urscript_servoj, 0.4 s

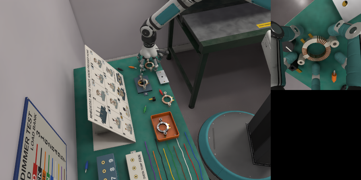R joints 13 64 73 0 43 -36, 681 -148 15, 0 0 -100, 93 38 0, 79, tips 0 -47 146, 45 -15 147, 28 39 146, -28 38 146, -45 -15 147. Torso joints 753. Camera 555 717 884, 16 -60 -78, -98 -17 -7
servoj([0.2350, 1.1201, 1.2783, 0.0036, 0.7429, -0.6242])
rq_move(127)
set_thumb([0.000, -0.047, 0.146])
set_index([0.045, -0.015, 0.147])
set_middle([0.028, 0.039, 0.146])
set_ring([-0.028, 0.038, 0.146])
set_little([-0.045, -0.015, 0.147])
set_torso([0.753])

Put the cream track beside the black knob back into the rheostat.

servoj([0.2346, 1.1173, 1.2874, -0.0003, 0.7291, -0.6121])
rq_move(150)
set_thumb([0.000, -0.040, 0.146])
set_index([0.039, -0.013, 0.147])
set_middle([0.024, 0.032, 0.146])
set_ring([-0.023, 0.032, 0.146])
set_little([-0.037, -0.012, 0.147])
